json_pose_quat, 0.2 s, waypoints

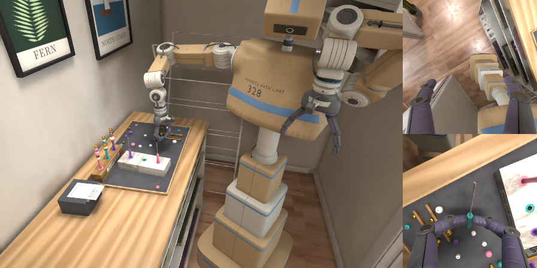R 274 -433 93, -1 11 -99, 100 5 0, 6, tips 0 -12 130, 0 10 131. L 333 236 426, 0 0 -100, 0 -100 0, 126, tips 0 75 146, 0 -74 147. Base. Camera 978 363 806, -66 -52 -54, -64 77 4
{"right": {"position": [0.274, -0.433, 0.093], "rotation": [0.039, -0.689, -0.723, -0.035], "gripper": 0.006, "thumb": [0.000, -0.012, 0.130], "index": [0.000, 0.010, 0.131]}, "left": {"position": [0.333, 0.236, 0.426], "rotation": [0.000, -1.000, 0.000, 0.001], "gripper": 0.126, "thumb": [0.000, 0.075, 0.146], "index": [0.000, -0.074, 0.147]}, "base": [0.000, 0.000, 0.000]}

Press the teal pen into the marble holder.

{"right": {"position": [0.392, -0.398, 0.119], "rotation": [0.132, -0.755, -0.621, -0.165], "gripper": 0.000, "thumb": [0.000, -0.009, 0.129], "index": [0.000, 0.007, 0.129]}, "left": {"position": [0.333, 0.237, 0.426], "rotation": [0.000, -1.000, 0.000, 0.000]}}
